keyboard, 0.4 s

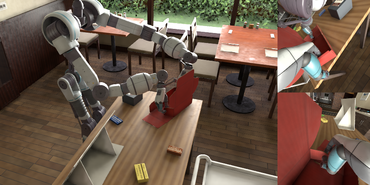R 174 1080 1410, 31 93 -21, -56 0 -83, 0, tips 26 50 132, 28 69 134, 9 56 79. L 337 1045 1640, 25 97 4, 63 -19 75, 34, tips 22 -27 154, 21 -106 154, 9 -55 92. Base. Camera 1111, -1 54 84, 100 1 0

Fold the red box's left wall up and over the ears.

L> a1 f18 s1 x5 index 0 3 0 middle -1 0 1
